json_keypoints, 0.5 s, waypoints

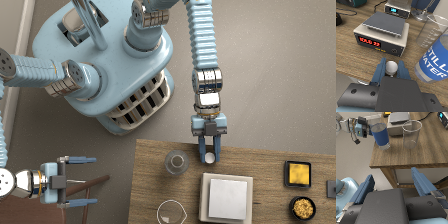R 448 -302 103, 49 66 -57, 80 -59 0, 94. L 606 -12 25, 73 -53 -44, -59 -81 0, 30. Camera 580 -146 998, -15 13 -98, 65 76 0
{"right": {"points": [389.8, -381.7, 171.2, 402.2, -268.6, 102.7, 494.0, -336.3, 102.4]}, "left": {"points": [518.7, 51.3, 78.1, 591.1, -32.4, 25.3, 620.6, 8.3, 25.2]}}

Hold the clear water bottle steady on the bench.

{"right": {"points": [448.3, -346.1, 143.6, 443.6, -222.2, 95.7, 546.7, -271.0, 95.3]}, "left": {"points": [439.5, -2.2, 229.9, 537.6, -47.4, 176.7, 544.3, -28.3, 176.7]}}
